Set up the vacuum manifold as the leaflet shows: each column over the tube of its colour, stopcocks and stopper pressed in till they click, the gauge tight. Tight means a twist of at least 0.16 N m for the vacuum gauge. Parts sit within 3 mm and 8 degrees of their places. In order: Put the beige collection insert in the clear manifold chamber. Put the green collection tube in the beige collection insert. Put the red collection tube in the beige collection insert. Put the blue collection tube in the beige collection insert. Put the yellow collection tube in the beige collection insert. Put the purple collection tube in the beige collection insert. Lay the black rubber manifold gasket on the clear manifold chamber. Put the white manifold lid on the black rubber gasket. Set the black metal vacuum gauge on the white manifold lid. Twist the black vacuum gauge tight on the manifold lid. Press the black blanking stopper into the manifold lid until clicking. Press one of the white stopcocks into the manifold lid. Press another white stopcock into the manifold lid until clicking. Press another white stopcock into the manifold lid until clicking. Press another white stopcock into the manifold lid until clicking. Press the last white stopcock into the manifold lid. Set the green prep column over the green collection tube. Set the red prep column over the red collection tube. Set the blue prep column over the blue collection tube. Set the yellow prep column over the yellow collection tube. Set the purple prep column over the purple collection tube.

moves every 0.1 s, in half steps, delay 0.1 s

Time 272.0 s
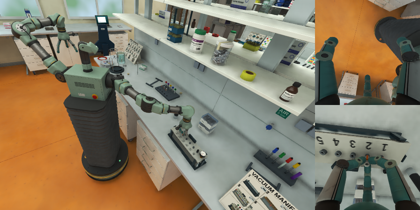C540 R573716425509600502490499599006t500488645i509505644m491506644e499652427 L306632574500600500600500491142t500582647i571459647m429459647e271583515

R501488498t500506497i493495496m507494496
Rt500499500i501499500m499499500
R496490498t500497500i502500499m498499499
Rt500497500i501500499m497500499
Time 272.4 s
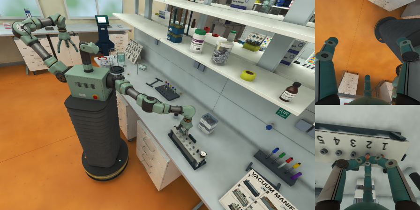C540 R574715425508600502490499599011t500486646i512506645m489507645e499651427 L308631574500600500600500491142t500582647i571459647m429459647e271583515

hold
hold
Rm500499500
hold
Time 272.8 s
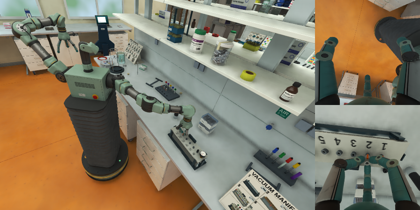C540 R573715425509600502490499599014t500484646i512506644m487508645e498650427 L307632574500600500600500492142t500582647i571459647m429459647e271583515

hold
R497498501
hold
hold
hold
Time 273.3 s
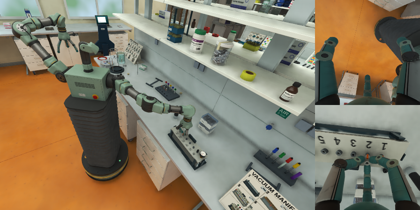C540 R573715425509600502490499599014t500484646i512506644m487507645e498650427 L307632574500600500600500491142t500582647i571459647m429459647e271583515

hold
R499494502
R497482501
R497466501
R497448501
R496440507t500499500i502501501m499501500
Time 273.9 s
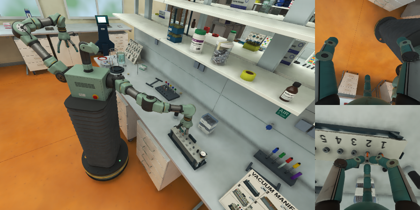C540 R574711425509600502490499599013t500484646i512506644m487507645e498647427 L307632574500600500600500491142t500582647i571459647m429459647e271583515

R493452532t500498501i503502502m498502501e496478498
R489470564
R485488598503500499500i502502501m498502501
R484496619
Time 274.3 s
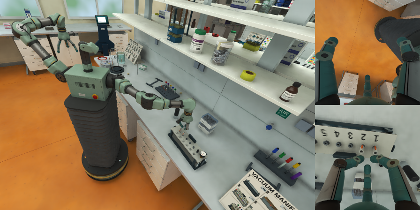C540 R572704435509600502490499599018t500482647i515508646m485508646e497644426 L307631574500600500600500491142t500582647i571459647m429459647e271583515

R482500636504500497500m499501501
R480504644t500499500i501501501m499501501
R478506650e524516523
R477508651503500499500
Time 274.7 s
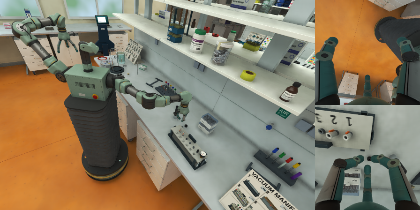C540 R569705459510599503490498599021t500481647i516509647m484510647e499645429 L307632574500600500600500491142t500582647i571459647m429459647e271583515

R478510654504500497500
R478508654
R478508654e551520560
R478508654503500499500m499500500
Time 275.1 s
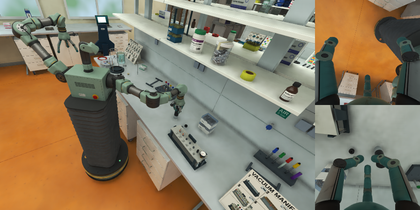C540 R566707487511599504490497599022t500481647i516510647m484510647e507647437 L307632574500600500600500492142t500582647i571459647m429459647e271583515

R478508654504500497500
R476510653
R476510653
R476508653504500497500e552520608
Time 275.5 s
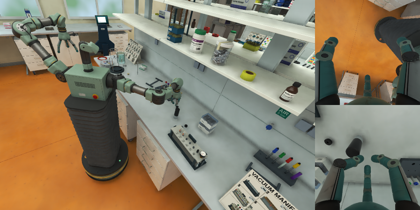C540 R562710515512599505490496599022t500481647i516510647m483510647e517650452 L307632574500600500600500491142t500582647i571459647m429459647e271583515

R478508654
R478508654504502497500
R478508654
R478508654504500497500t500499500i501500500
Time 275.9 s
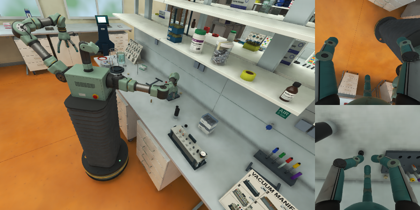C540 R559712542513599507491495599022t500481647i516510647m483510647e524653473 L307632574500600500600500491142t500582647i571459647m429459647e271583514

R478508654
R477508651504500497500
R477508651
R478510650502500496500
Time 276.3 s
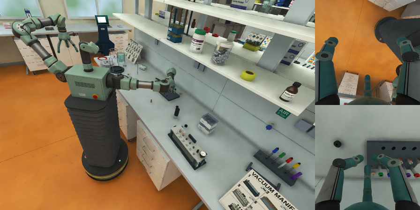C540 R555714570514599508491493599023t500480647i517510647m483510647e526655498 L307632574500600500600500491142t500582647i571459647m429459647e271583514

R479512643502500496500
R479514637
R480516626504500497500
R482520614504500497500
